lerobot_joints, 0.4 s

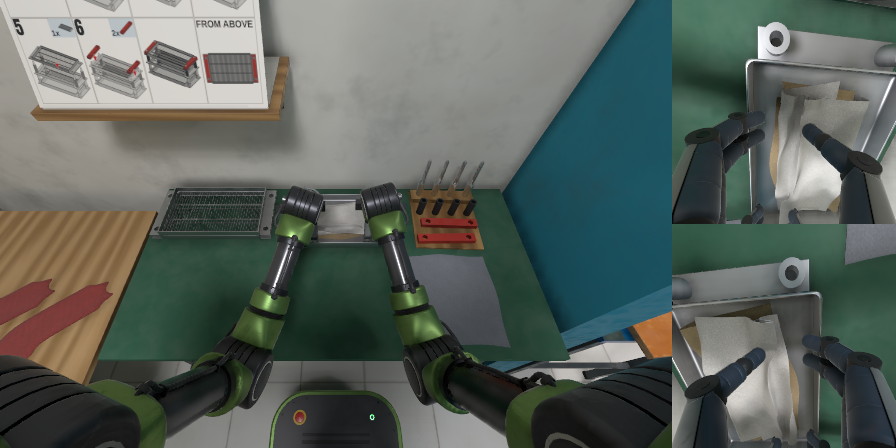R joints -16 14 100 -11 -72 -165, 600 -98 844, 4 0 -100, -100 0 -4, 40, tips 0 -29 145, 12 28 147, -12 28 146. L joints -19 14 100 -14 -71 -162, 599 69 846, 8 0 -100, 100 -1 8, 40, tips 0 29 146, 12 -28 146, -12 -28 146. Torso joints 578. Base. Head 0 55. Camera 106 0 1573, 57 0 -82, 0 -100 0
{"right_j1.pos": -15.8, "right_j2.pos": 13.7, "right_j3.pos": 99.7, "right_j4.pos": -11.3, "right_j5.pos": -72.4, "right_j6.pos": -164.8, "right_grip.pos": 32, "right_thumb_x.pos": 0.0, "right_thumb_y.pos": -29.2, "right_thumb_z.pos": 145.4, "right_index_x.pos": 11.5, "right_index_y.pos": 27.7, "right_index_z.pos": 146.6, "right_middle_x.pos": -11.5, "right_middle_y.pos": 27.8, "right_middle_z.pos": 146.4, "left_j1.pos": -19.4, "left_j2.pos": 13.5, "left_j3.pos": 99.7, "left_j4.pos": -13.9, "left_j5.pos": -70.7, "left_j6.pos": -161.6, "left_grip.pos": 32, "left_thumb_x.pos": 0.0, "left_thumb_y.pos": 29.0, "left_thumb_z.pos": 145.8, "left_index_x.pos": 11.5, "left_index_y.pos": -28.1, "left_index_z.pos": 146.3, "left_middle_x.pos": -11.5, "left_middle_y.pos": -28.1, "left_middle_z.pos": 146.4, "t1.pos": 578.0, "forward.pos": 0.0, "left.pos": 0.0, "turn_left.pos": 0.0, "pan.pos": -0.1, "tilt.pos": 54.9}

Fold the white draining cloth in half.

{"right_j1.pos": -15.8, "right_j2.pos": 14.1, "right_j3.pos": 101.4, "right_j4.pos": -10.7, "right_j5.pos": -76.2, "right_j6.pos": -165.3, "right_grip.pos": 32, "right_thumb_x.pos": 0.0, "right_thumb_y.pos": -29.1, "right_thumb_z.pos": 145.6, "right_index_x.pos": 11.5, "right_index_y.pos": 27.8, "right_index_z.pos": 146.5, "right_middle_x.pos": -11.5, "right_middle_y.pos": 27.7, "right_middle_z.pos": 146.7, "left_j1.pos": -19.3, "left_j2.pos": 14.8, "left_j3.pos": 100.5, "left_j4.pos": -12.7, "left_j5.pos": -75.4, "left_j6.pos": -162.6, "left_grip.pos": 32, "left_thumb_x.pos": 0.0, "left_thumb_y.pos": 30.0, "left_thumb_z.pos": 145.6, "left_index_x.pos": 11.5, "left_index_y.pos": -29.0, "left_index_z.pos": 146.6, "left_middle_x.pos": -11.5, "left_middle_y.pos": -28.7, "left_middle_z.pos": 146.6, "t1.pos": 578.1, "forward.pos": 0.0, "left.pos": 0.2, "turn_left.pos": 0.0, "pan.pos": -0.1, "tilt.pos": 54.9}
